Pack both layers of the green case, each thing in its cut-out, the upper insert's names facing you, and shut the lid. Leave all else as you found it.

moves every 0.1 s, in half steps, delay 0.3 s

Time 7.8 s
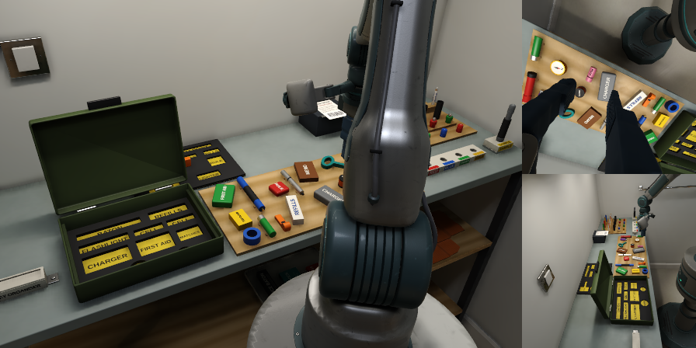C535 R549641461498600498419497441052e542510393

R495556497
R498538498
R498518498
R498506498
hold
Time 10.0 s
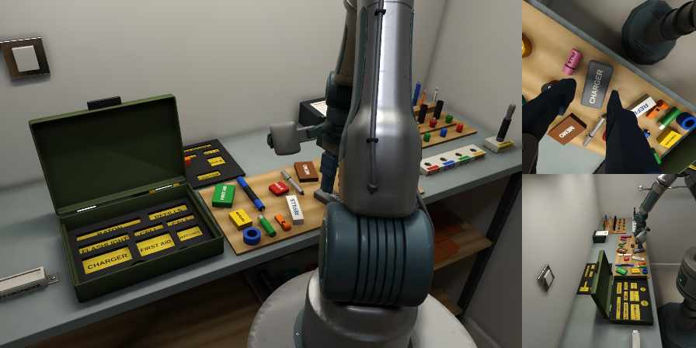C535 R542665461496600496424495435052e541522410

R502510498
hold
hold
R498498498500500500492
hold
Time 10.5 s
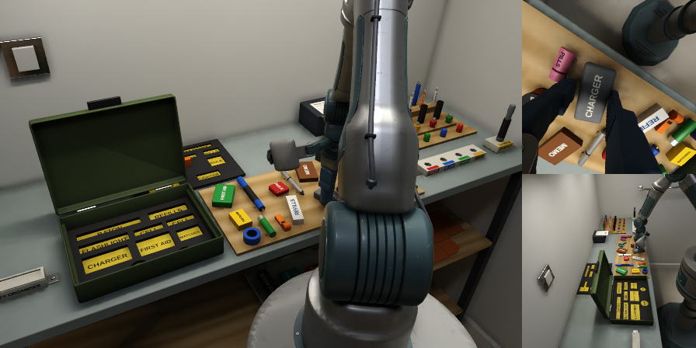C535 R543674461496600496424494435052e541527416

hold
R498498498500498500497
hold
hold
hold
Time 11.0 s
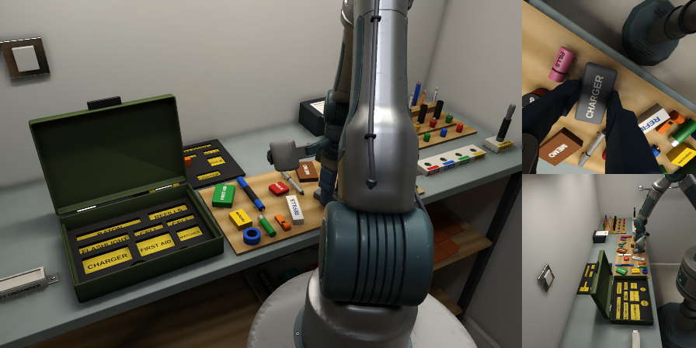C535 R543674461496600496424494435046e541527417

hold
R498476498
R493452494500496500500
R470428485502490500500
R443422471500482500500
R412436461500474500500
R394460453500470500500
